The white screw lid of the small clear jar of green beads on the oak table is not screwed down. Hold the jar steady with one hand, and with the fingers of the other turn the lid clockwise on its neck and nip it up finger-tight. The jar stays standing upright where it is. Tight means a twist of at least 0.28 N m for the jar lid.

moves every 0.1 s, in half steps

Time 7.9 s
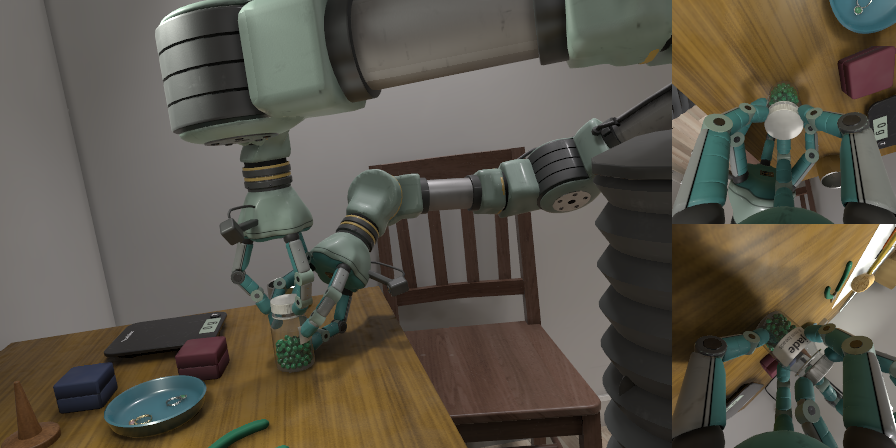C510 R476563425445559441459419457049t500472645i530518646m470517646e579528460 L473551422499600500400499501036t500526646i522486645m478487645e480485352

Rt500514495i472487487m530489487 L504512499500610500500
L504514497500610500500
R502498498 L504514497500608500500
Rt500513496m531490487 L502514498500608500500
L502512498500608498500
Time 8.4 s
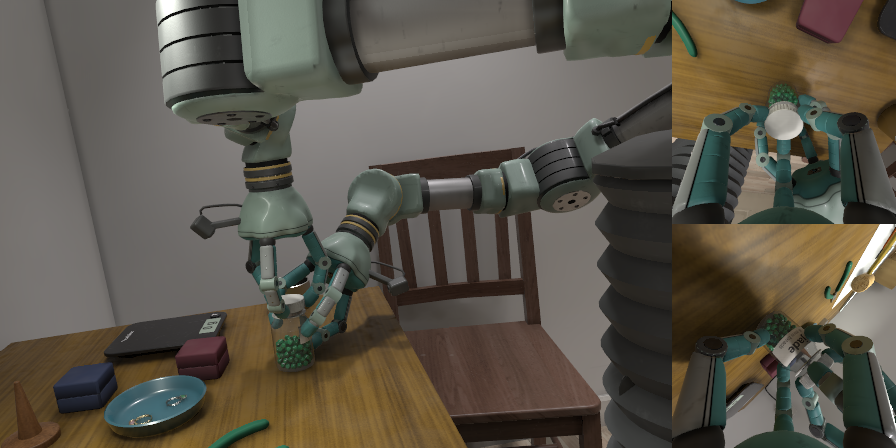C510 R476563425445559441459419457048t500473645i530518646m470517646e579528460 L473551422499600500431499573036t500526646i522486645m478486645e480481353

L502514498498608498500
L502514498498608500500
Rt500512496i471487487m531491487 L504514497500608500500i470522480
L504514497500610500500
L504512497500610498500
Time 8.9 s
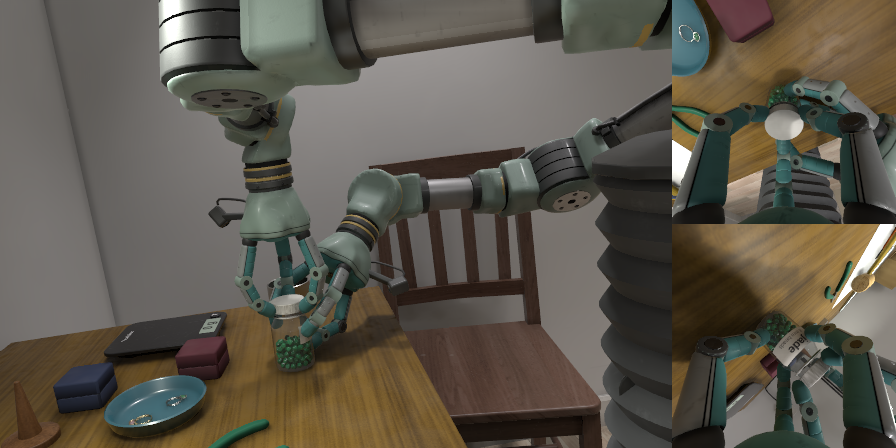C510 R476563425445559441459420457048t500473645i530518646m470517646e579528460 L473551422499600500505500600036t500526646i522486645m478487645e480478353

L502514498500610500500
Rt500511496i470488486 L502514498500608498500
L502514498500608500500
Rt500510496m530492487 L504512497500608500500
L504514497500606500500
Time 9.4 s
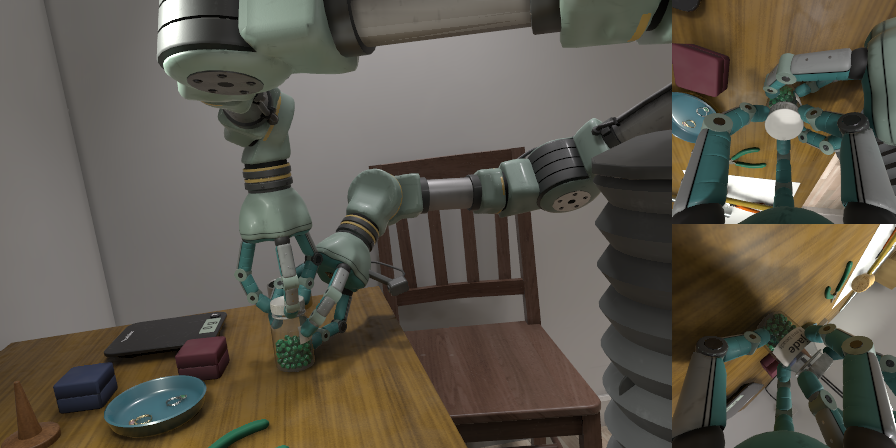C510 R476563425445559441459420457048t500473645i530518646m470517646e579528460 L473552422499600500575500566036t500526646i522486645m478487645e481475354

L504514499498600500500
L504514499498588500500
L502514498498574500500
L502514498500562498500
Rt500509497m531493487 L502514498500552498500
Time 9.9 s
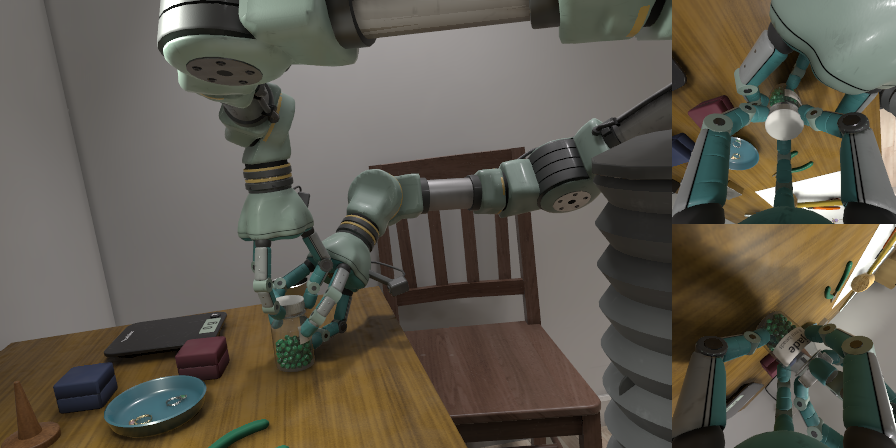C510 R476563425445559441459419457048t500473644i530518646m470517646e579528460 L473552422499600500599501513036t500526646i521486645m477487645e481473355

L504512497500546498500t500471485m532518479
L504514497500540500500
L504514497500538500500i472524480m534517479
L504514497500536500500
Rt500508498m532494487 L503514495500530500500i474525480m536515479
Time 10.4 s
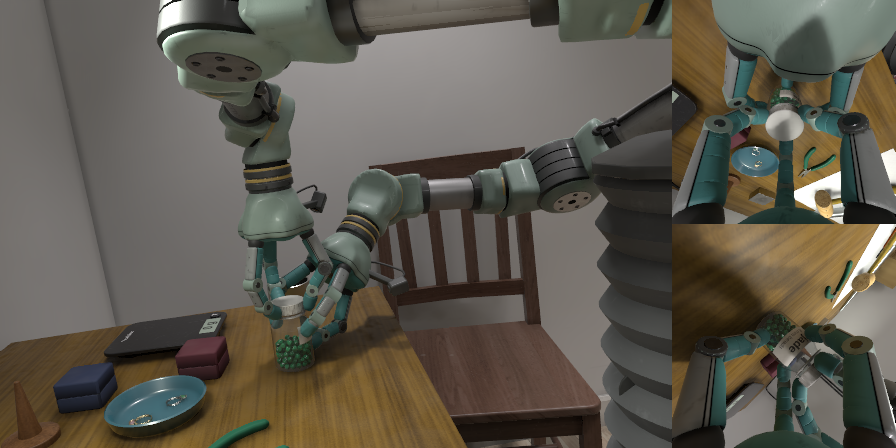C510 R476563425445559442459420457048t500473644i530518646m470517646e579528460 L473552423499600500599501485036t500526646i519484645m475489645e481473355

L503514495500522500500
L503514495500516498500
L502514498500514498500t499471485i475527480m536514479
R502498500500500500500t500507498i469488485 L502498500500498500500
Lt499471485m537513479
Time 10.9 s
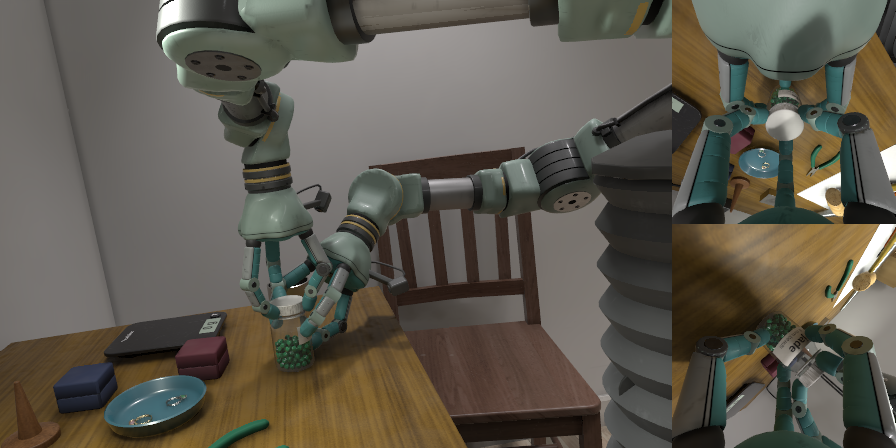C510 R476563425444560442458420457048t500473645i530518646m470517646e579528460 L473552423499600500598501479036t500526646i520485645m476489645e481472355

hold
Ri470489486m532495487 L502500498
hold
R502496498t500504499i482493493m518493494 L502500498500500500500t499471485i474527479m536514478
R502494498t500501500i497499499m504499499 L502500498500492500500
R504492499t500499500i501500500m499501500 L502500500500484500500
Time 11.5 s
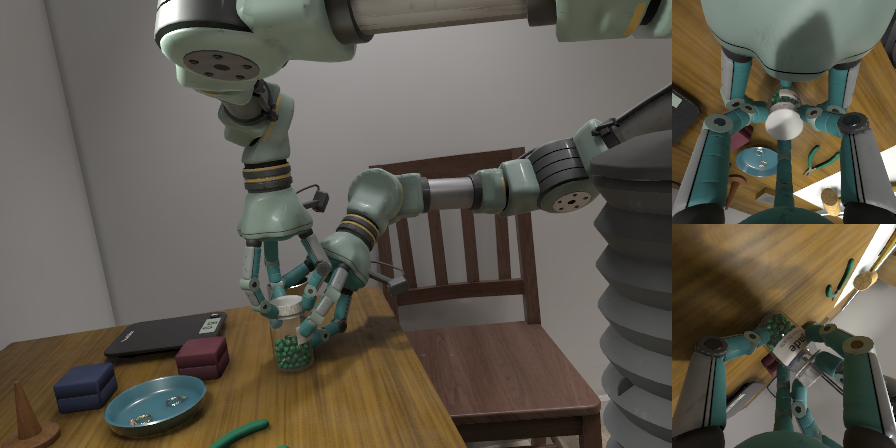C510 R476563425444560443458420457049t500473645i530519647m469516646e579528460 L473552422499600500598501483036t500526646i522486645m477487645e481472355

R504490499t500497500i502501500m499502500 L504500499502474500500
R506490499t500499500i500501500m501502500 L506500499502468500500t499482492i480515489m521511489
R509490503t500498500i501501500m500503500 L504500499500468500500t500497499i493500499m500504500
R514488510t500491501i505503500m496506501 L504500499500474500500t500501500i495496500m495501502
R520484519t500489501i504502500m495507501 Lt500502500i498497500m494500501
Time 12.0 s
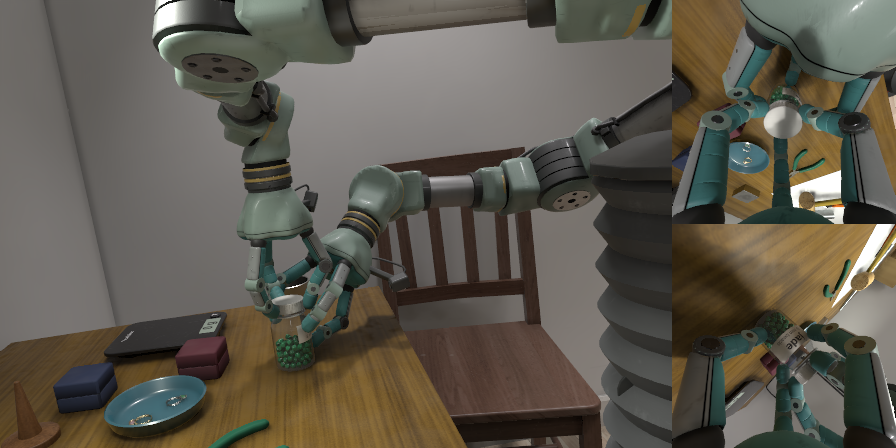C510 R477561426445559442459420457057t500468645i533520647m466519646e580528461 L473551422499600500600501503039t500527646i526487646m479484645e481472354

R525482524t500491501i504501500 Lt500503500i500497499m495500500
R527478526t500494501m499501500 L502498500500498500500t500506500i504496500m493499500
R526474524t500496501i503501500m500499500 L502494500t500507500i505496500m493498500
R527466526t500497500i502501500m500499500 L502488500t500506501i506497501m494498501
R529458525t500497500i502501500m499500500 L502476500t500505501i505497501m495498501
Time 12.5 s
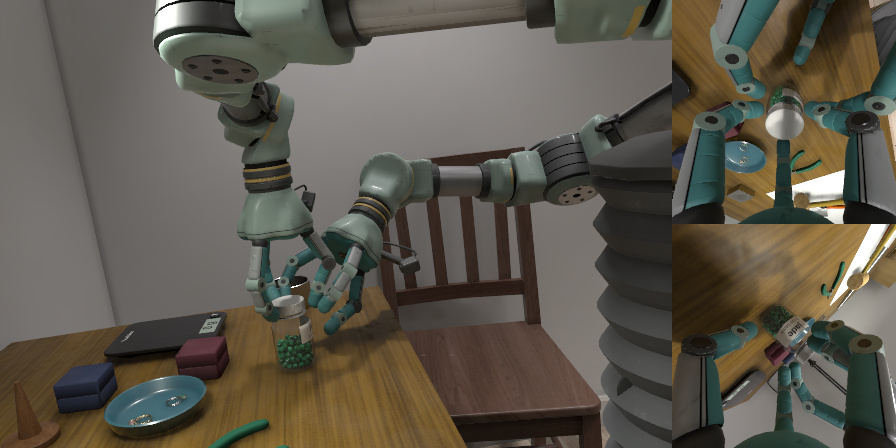C510 R482557431445559442459420457071t500457647i538522647m462522647e585527467 L473551423499600500600501506054t500535646i530482646m470482646e481472354

R529446529i501501500 L504462497t500505500
R532440531t500498500i502501500m498501500 L504442497t500505500i504498500m496498501
R534432533 L504426499t500503500
R536432534t500498500i502501500m498501500 L504414499t500502500i503499500m497498500
R536436534 L504412499i502499500
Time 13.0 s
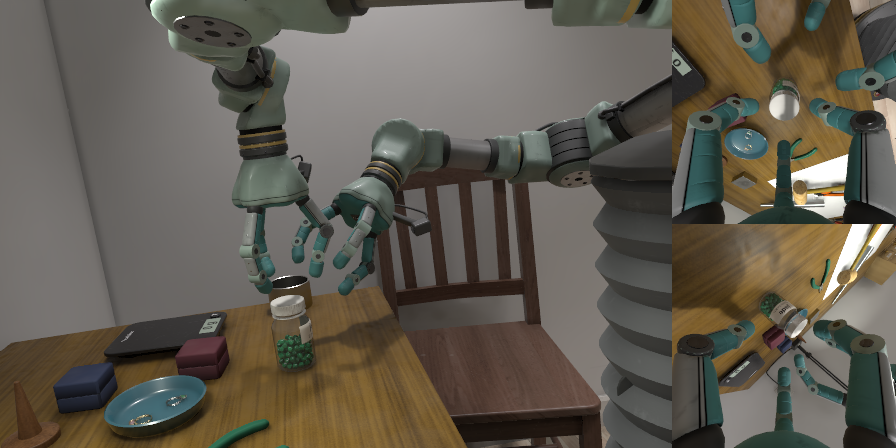C510 R488544438444559442459420457076t500454647i540523647m460523647e591521475 L473539422499600501600501506065t500541647i535480647m465480647e482465353

R532446531 L504420497t500502500i502499500m497499500
R525460524 L502438498m498499500
R517474515 L502456500i501499500
L502476500
hold
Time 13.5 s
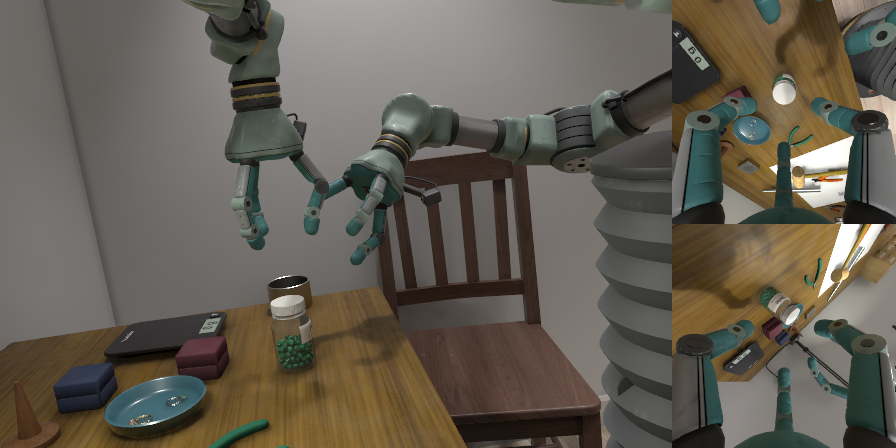C510 R493537444445559442459420457077t500453647i540523647m460523647e595517479 L474527423499600500600501506070t500543647i537479647m463478647e483458352

hold
hold
hold
hold
hold
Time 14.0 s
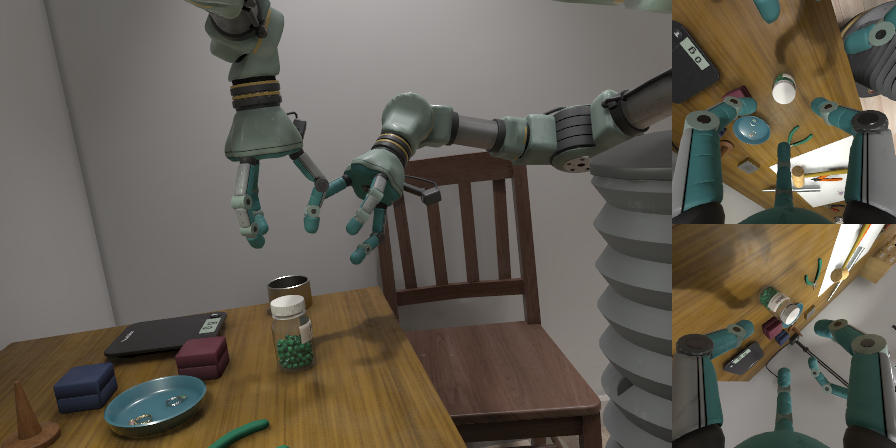C510 R493536444445559442459420457077t500453647i540523647m460523647e595517479 L474527422499600500600501506070t500543647i537479647m463478647e483457352

hold
hold
